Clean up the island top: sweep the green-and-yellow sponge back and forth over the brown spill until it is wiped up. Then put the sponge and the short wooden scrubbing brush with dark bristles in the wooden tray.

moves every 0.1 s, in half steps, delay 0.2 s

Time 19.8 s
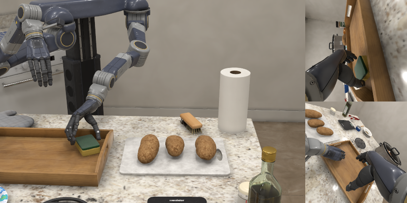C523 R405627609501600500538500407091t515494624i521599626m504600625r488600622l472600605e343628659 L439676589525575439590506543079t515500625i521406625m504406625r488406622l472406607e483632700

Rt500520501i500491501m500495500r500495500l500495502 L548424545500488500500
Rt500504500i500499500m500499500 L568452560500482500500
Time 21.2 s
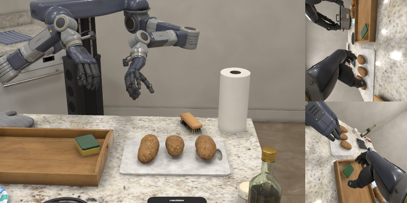C523 R442637618496598478573488433070t515504625i521589625m504590625r488590622l473591609e357631646 L492651633549574454564505577079t515500625i521406625m504406625r488406622l472406607e539623727

R599526531485468506500e568498465 L582484569503480500500
R599526531483466504500e567498470 L581486568503480500500
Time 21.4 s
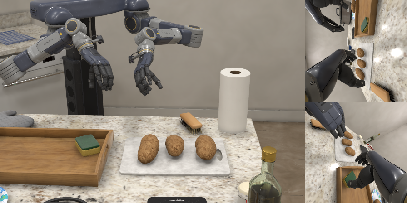C523 R453640621496596472581487443070t515504625i521589625m504590625r488590622l473591609e363630641 L501650640552574458558506581079t515500625i521406625m504406625r488406622l472406607e544623734

R598526532482466505500 L581486568500480500500
R597528530483466507500 L581486571500480500500e522494577
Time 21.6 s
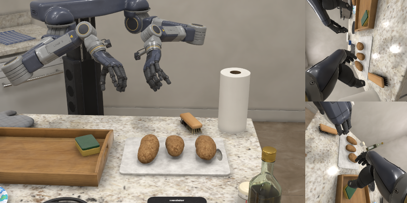C523 R465643623498594466588486455070t515504625i521589625m504590625r488590622l473591609e371630637 L510648648554575462552505585079t515500625i521406625m504406625r488406622l472406607e549623742

R598528529485468506500 L581486571502480499500
R598526529485468506500 L581486568502480499500
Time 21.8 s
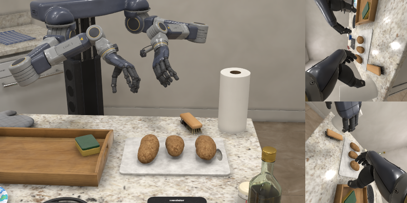C523 R476646626500592460594486468070t515504625i521589625m504590625r488590622l473591609e379629634 L519647655557575466545506589079t515500625i521406625m504406625r488406622l472406607e552623751

R598526529485466506500e576494491 L578486567500480500500
R597528527483466504500e571490494 L580486569500480500500
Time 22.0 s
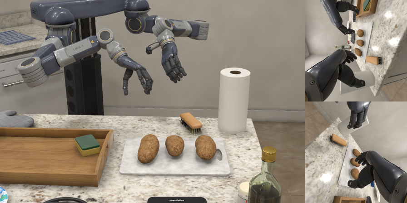C523 R487650629503589455597487480070t515504625i521589625m504590625r488590622l473591609e387629632 L529645663560575471538505592079t515500625i521406625m504406625r488406622l472406607e554622760

R596528526483466504500 L580486569500480500500
R596526526485468506500 L578486567500480500500e494496579
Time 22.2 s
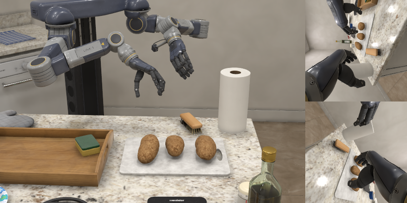C523 R498653632506587450599489494070t515504625i521589625m504590625r488590622l473591609e396628631 L538644670562575475531506595079t515500625i521406625m504406625r488406622l472406607e555623769

R594526527485468506500 L580486566502480499500
R592526526483468504500 L577486566502482499500
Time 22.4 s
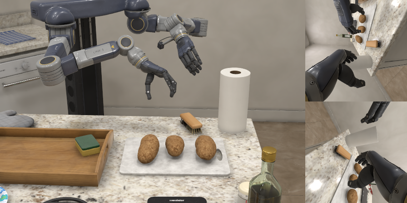C523 R509656635511584446599492507070t515504625i521589625m504590625r488590622l473591609e404628630 L547643678563575480524506597079t515500625i521406625m504406625r488406622l472406607e555623778

R585526521486470505500 L571488560500482500500
R565518516490476502500 L554490546500486500500
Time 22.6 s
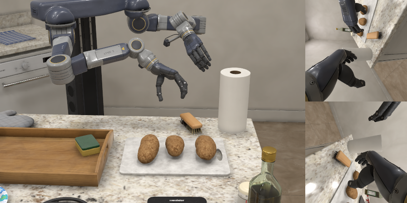C523 R520659637515581443598495519070t515504625i521589625m504590625r488590622l473591609e413627631 L556641685565575485517505598079t515500625i521406625m504406625r488406622l472406607e554622787

R544510511493484500500 L533492530500490500500e493494525
R519504503497492500500 L515494514
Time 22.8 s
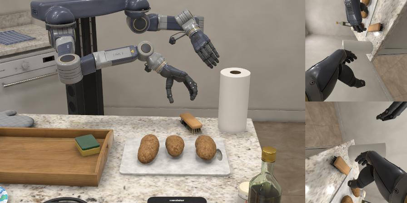C523 R529662640520578441595499530070t515504625i521589625m504590625r488590622l473591609e421627633 L564640691565575489511506599079t515500625i521406625m504406625r488406622l472406607e552623794

hold
hold
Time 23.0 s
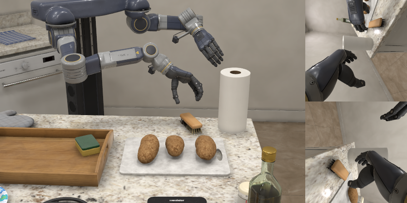C523 R534663641522577440594500535070t515504625i521589625m504590625r488590622l473591609e425627634 L567640694565575491508506600079t515500625i521406625m504406625r488406622l472406607e551623797

L496498501
R497500500500500500500
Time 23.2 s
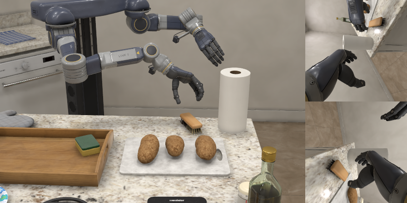C523 R534662641523577440594500535070t515504625i521589625m504590625r488590622l473591609e425627634 L567639694565575491508506600079t515500625i521406625m504406625r488406622l472406607e551623798

L498498501
R498506497
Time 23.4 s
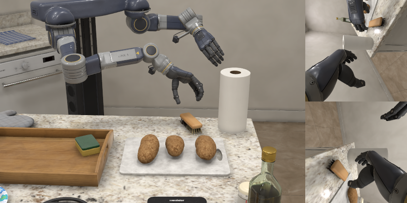C523 R534662640523577440594500535070t515504625i521589625m504590625r488590622l473591609e425627634 L567639694565575491508506600079t515500625i521406625m504406625r488406622l472406607e551622798

R500520490e501504502
R503536481e498508501
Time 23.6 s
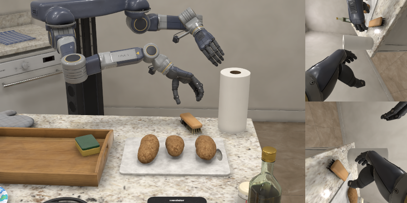C523 R534663640523577440594500535070t515504625i521589625m504590625r488590622l473591609e425627634 L567639694565575491508506600079t515500625i521406625m504406625r488406622l472406607e551622798

R504548475500498500500e498522504
R503552476e496530505
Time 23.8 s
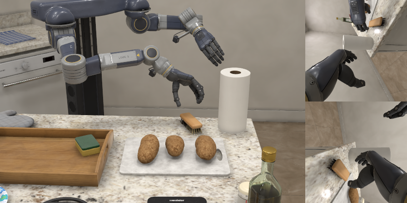C523 R534666639523577440594500535070t515504625i521589625m504590625r488590622l473591609e425627634 L567639694565575491508506600079t515500625i521406625m504406625r488406622l472406607e551622798

R503548483e500528507
R500542490e502520506
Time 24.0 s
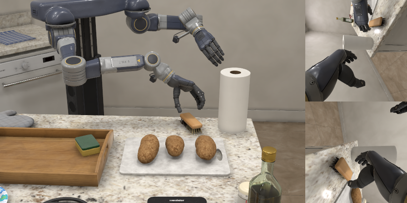C523 R535672636523577440593500536070t515504625i521589625m504590625r488590622l473591609e425630635 L567639694565575491508506600079t515500625i521406625m504406625r488406622l472406607e551622798

R499536496
R498526497
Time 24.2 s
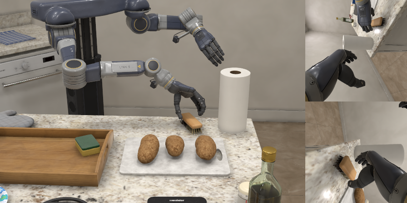C523 R536677634523577440593500536070t515504625i521589625m504590625r488590622l473591609e425633635 L567639694565575491508505600079t515500625i521406625m504406625r488406622l472406607e551622798

hold
hold
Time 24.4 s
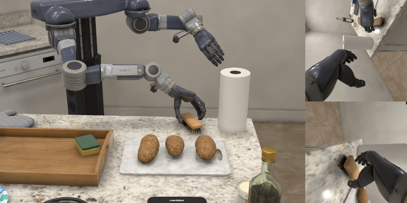C523 R536681634523577440593500536070t515504625i521589625m504590625r488590622l473591609e425634636 L567639694565575491508506600079t515500625i521406625m504406625r488406622l472406607e551622798

hold
hold
